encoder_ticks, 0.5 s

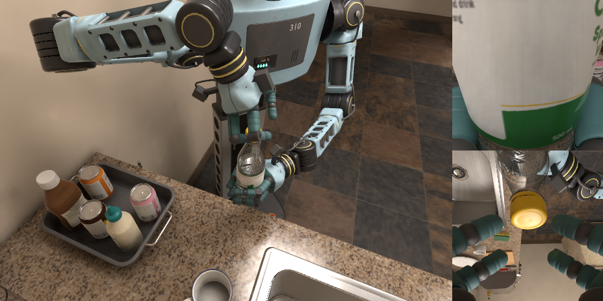R joints -39 106 68 126 -61 77 93, 396 -193 1266, 25 38 -89, -77 64 6, 37, tips 19 -27 111, 19 26 111, -19 26 111, -19 -26 111. L joints 22 3 -57 91 -93 24 -157, 394 -247 1088, 17 -99 1, -98 -17 -5, 6, tips 19 10 131, 19 -13 129, -19 -11 129, -19 10 128. Torso joints 816. Camera 696 -393 1608, -62 25 -74, 38 93 0
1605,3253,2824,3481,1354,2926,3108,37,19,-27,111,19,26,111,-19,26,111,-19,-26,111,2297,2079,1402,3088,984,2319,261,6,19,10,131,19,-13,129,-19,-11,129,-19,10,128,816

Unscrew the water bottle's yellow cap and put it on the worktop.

1577,3054,2799,3558,1379,2763,2891,37,19,-27,111,19,26,111,-19,27,111,-19,-27,111,2299,2080,1400,3089,977,2319,271,0,19,4,129,19,-8,128,-19,-6,127,-19,7,127,816
